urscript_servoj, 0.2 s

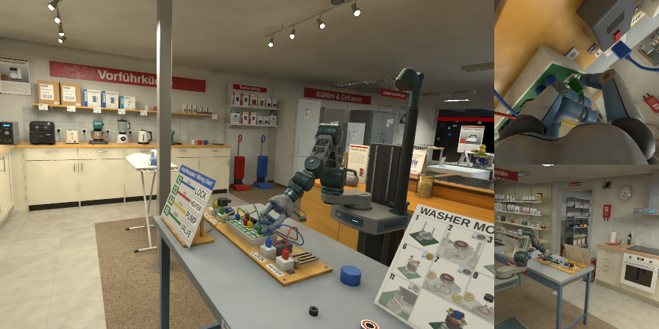R joints 10 -40 26 113 20 -4 20, 742 131 69, 74 3 -67, 67 3 75, 0, tips 0 21 128, 20 0 157, 0 -19 96, -20 0 157. Torso joints 554. Base. Camera 1295 1003 467, -47 -87 -15, -88 47 5
servoj([0.1818, -0.6923, 0.4574, 1.9781, 0.3436, -0.0731, 0.3504])
rq_move(255)
set_thumb([0.000, 0.021, 0.128])
set_index([0.020, 0.000, 0.157])
set_middle([0.000, -0.019, 0.096])
set_ring([-0.020, 0.000, 0.157])
set_torso([0.554])
set_base([0.000, 0.000, 0.0000])

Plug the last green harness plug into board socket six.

servoj([0.1832, -0.6919, 0.4469, 1.9777, 0.3430, -0.0649, 0.3449])
set_thumb([0.000, 0.028, 0.121])
set_index([0.019, 0.000, 0.157])
set_middle([0.000, -0.023, 0.098])
set_ring([-0.020, 0.000, 0.158])
set_base([0.000, 0.000, -0.0006])
